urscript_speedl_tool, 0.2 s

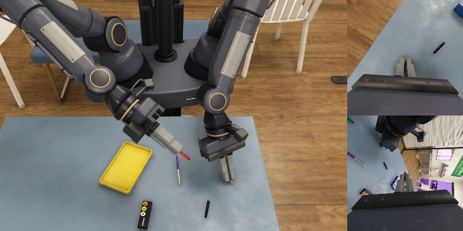R 5 575 448, 77 46 -45, 41 -89 -20, 3. L 147 735 482, 23 88 -42, -88 0 -47, 6. Camera 750, 0 72 69, 100 0 0

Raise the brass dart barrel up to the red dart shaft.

speedl(in_tool([-0.001, 0.000, -0.002, 0.01, -0.04, -0.94]), a=5) # right
rq_move(255) # right
speedl(in_tool([0.015, 0.003, -0.031, -0.02, -0.02, -0.06]), a=5) # left
rq_move(255) # left
